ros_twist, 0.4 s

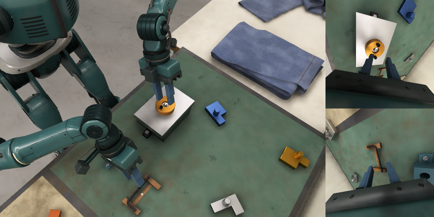R 580 -164 50, 50 0 -87, -87 0 -50, 36. L 507 52 119, 39 -14 -91, 92 -1 39, 34. Base. Camera 739 -323 746, -29 46 -84, 78 62 7

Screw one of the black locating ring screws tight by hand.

right_twist: {linear: {x: 0.000, y: 0.000, z: 0.000}, angular: {x: 0.00, y: 0.00, z: 0.00}}
right_gripper: {position: 0.036}
left_twist: {linear: {x: 0.000, y: -0.006, z: -0.002}, angular: {x: -0.58, y: 0.45, z: 1.81}}
left_gripper: {position: 0.034}
cmd_vel: {linear: {x: 0.000, y: 0.000}, angular: {z: 0.000}}
